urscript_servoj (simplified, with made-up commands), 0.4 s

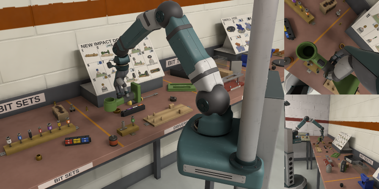R joints 29 31 94 55 5, 496 -222 154, -49 34 -80, 66 -45 -60, 30, tips 15 21 124, 21 67 125, 4 66 125. Torso joints 755. Base. Camera -27 878 690, 34 -85 -40, -94 -35 -4
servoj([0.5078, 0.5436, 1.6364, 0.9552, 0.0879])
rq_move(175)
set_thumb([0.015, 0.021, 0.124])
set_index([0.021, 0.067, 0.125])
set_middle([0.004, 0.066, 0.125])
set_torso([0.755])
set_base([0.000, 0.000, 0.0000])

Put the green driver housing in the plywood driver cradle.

servoj([0.6856, 0.4946, 1.7270, 0.9255, -0.0988])
rq_move(214)
set_thumb([0.017, 0.048, 0.116])
set_index([0.020, 0.049, 0.119])
set_middle([0.004, 0.057, 0.122])
set_base([0.000, 0.000, -0.0001])
